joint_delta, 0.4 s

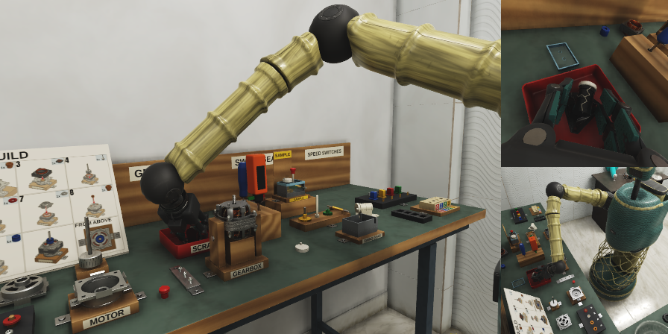R joints 118 7 42 94 80 78 134, 847 -72 38, 45 -57 -68, -78 -63 1, 50. Torso joints 509. Base. Camera 156 366 315, 72 -68 -14, -69 -72 -3

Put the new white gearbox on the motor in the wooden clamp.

R549515521514529517462500 B500500500
